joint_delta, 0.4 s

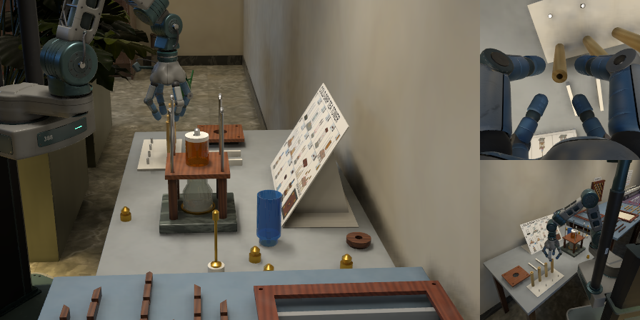R joints -12 -63 14 123 0 42 11, 301 345 891, 0 0 -100, 43 90 0, 55, tips 0 -37 157, 37 0 158, 0 37 158, -37 0 158. Torso joints 583. Base. Camera 1480 -1173 1459, -49 80 -35, 85 52 0

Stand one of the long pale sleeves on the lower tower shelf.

R500501554515500431500465t500520500i480500500m500480500r521500500 B500500500
